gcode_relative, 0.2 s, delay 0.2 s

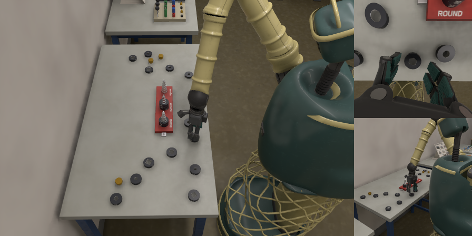R 483 -59 61, 0 0 -100, -19 -98 0, 66. Base. Camera 509 769 1153, 5 -64 -77, -100 -8 1

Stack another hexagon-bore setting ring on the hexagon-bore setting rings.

G91 G1 X-0.4 Y-0.1 Z-0.2
